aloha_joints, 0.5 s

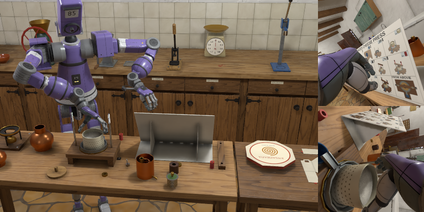R joints 105 22 -124 110 20 -53 51, 489 1 976, 53 -28 -80, 46 89 -1, 96, tips 15 -25 115, 21 125 111, 4 119 118, -12 120 114. L joints 17 88 -44 135 -16 -63 106, 398 359 1011, 46 16 -88, -84 -26 -48, 17, tips 15 -31 124, 21 -63 125, 4 -63 125, -13 -64 122. Torso joints 523. Base. Camera 2238 -241 1959, -85 30 -43, 34 94 -2
[0.289, 1.535, -0.774, 2.351, -0.273, -1.107, 1.857, 0.18, 0.015, -0.031, 0.124, 0.021, -0.063, 0.125, 0.004, -0.063, 0.125, -0.013, -0.064, 0.122, 1.828, 0.377, -2.164, 1.914, 0.348, -0.919, 0.899, 1.00, 0.015, -0.025, 0.115, 0.021, 0.125, 0.111, 0.004, 0.119, 0.118, -0.012, 0.120, 0.114, 0.523, 0.000, 0.000, 0.000]

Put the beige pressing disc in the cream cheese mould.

[0.289, 1.534, -0.775, 2.350, -0.274, -1.106, 1.857, 0.18, 0.015, -0.031, 0.124, 0.021, -0.063, 0.125, 0.004, -0.063, 0.125, -0.013, -0.064, 0.122, 1.945, 0.433, -2.121, 1.749, 0.629, -0.802, 0.874, 1.00, 0.015, -0.026, 0.115, 0.021, 0.119, 0.116, 0.004, 0.119, 0.118, -0.012, 0.120, 0.114, 0.523, 0.000, 0.000, 0.000]
